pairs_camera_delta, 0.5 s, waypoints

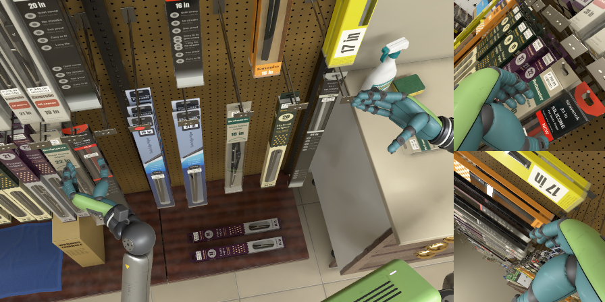R 289 -56 893, -88 30 -36, -41 -86 30, 96, tips 15 -12 123, 21 106 124, 4 106 125, -13 107 122, -28 104 102. L -335 35 1105, -19 -87 45, 98 -16 10, 56, tips 15 -11 125, 21 -82 125, 4 -82 125, -12 -83 122, -27 -85 109. Camera 2260, 2 -44 -90

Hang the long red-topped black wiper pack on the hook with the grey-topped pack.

L: position x=-13 y=-51 z=+27 rotation rx=+0.2 ry=-4.1 rz=-8.5 grip=+1 thumb thumb_x=+0 thumb_y=+1 thumb_z=+0 index index_x=+0 index_y=-1 index_z=+0 middle middle_x=+0 middle_y=+0 middle_z=+0 ring ring_x=+0 ring_y=+0 ring_z=+0
